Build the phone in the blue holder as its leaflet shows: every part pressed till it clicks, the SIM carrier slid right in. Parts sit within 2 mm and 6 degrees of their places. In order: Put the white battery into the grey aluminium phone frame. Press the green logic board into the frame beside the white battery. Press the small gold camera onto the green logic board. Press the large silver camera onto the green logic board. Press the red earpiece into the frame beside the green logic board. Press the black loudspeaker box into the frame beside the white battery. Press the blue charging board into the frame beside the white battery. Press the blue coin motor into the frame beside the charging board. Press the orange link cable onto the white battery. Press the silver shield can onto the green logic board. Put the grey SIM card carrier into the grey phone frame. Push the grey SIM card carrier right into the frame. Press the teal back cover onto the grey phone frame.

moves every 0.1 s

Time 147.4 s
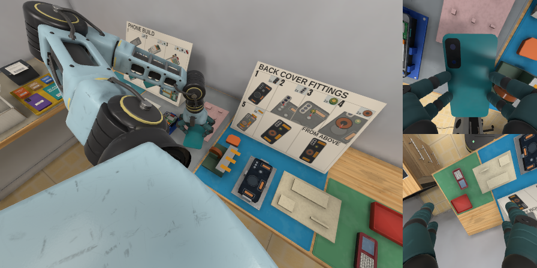C555 R627574263500600500446500584112t519434631i519566631m481566631r481434631e603534192 L492633347500600499597500476054t519535618i519465618m481465618r481535618e428538334 E558555

L435504534501522500500e481474472
L439509531501520501500e488483480
L446513527500518501500
L459519520500513501500
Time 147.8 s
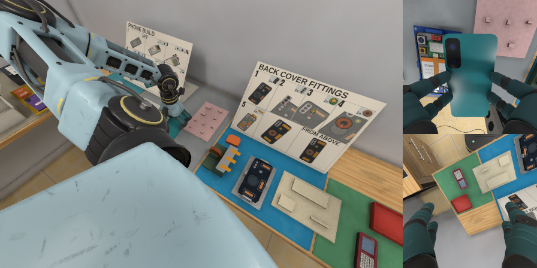C555 R627574263500600500446500584112t519434631i519566631m481566631r481434631e603534192 L471636359500600500588499453054t519535618i519465618m481465618r481535618e422531326 E558555

L473522513501509501500
L486520506501505500500
L495515501
hold
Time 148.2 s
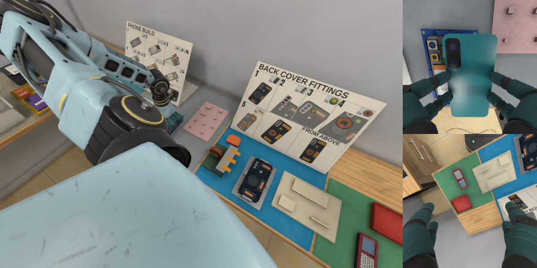C555 R627574263500600500446500584112t519434631i519566631m481566631r481434631e603534192 L463643362500600500584499446054t519535618i519465618m481465618r481535618e423533327 E558555

hold
hold
hold
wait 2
L500499498
